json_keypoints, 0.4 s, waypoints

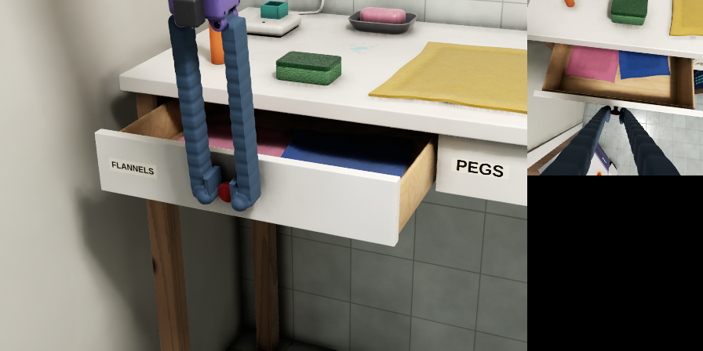R 651 259 781, 8 10 -99, 71 -70 -1, 29. Camera 344 -820 1314, 29 86 -42, 94 -33 -3
{"arm": {"points": [641.7, 246.8, 899.8, 634.0, 275.7, 781.1, 668.5, 241.4, 780.5]}}

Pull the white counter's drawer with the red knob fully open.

{"arm": {"points": [604.3, 209.9, 900.5, 598.8, 219.8, 780.7, 613.0, 205.7, 780.5]}}
